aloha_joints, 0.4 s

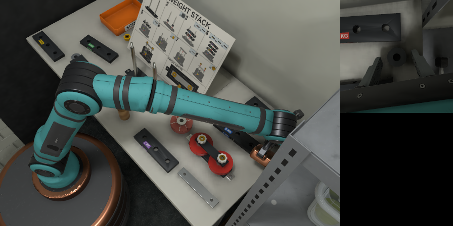R joints 72 22 82 21 65 116, 398 -795 27, 37 -10 -93, -26 -97 0, 60. Camera -195 -677 1001, 47 22 -85, 43 -91 0
[1.252, 0.391, 1.426, 0.361, 1.129, 2.027, 0.55]

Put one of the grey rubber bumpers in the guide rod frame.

[1.251, 0.394, 1.435, 0.353, 1.116, 2.026, 0.28]
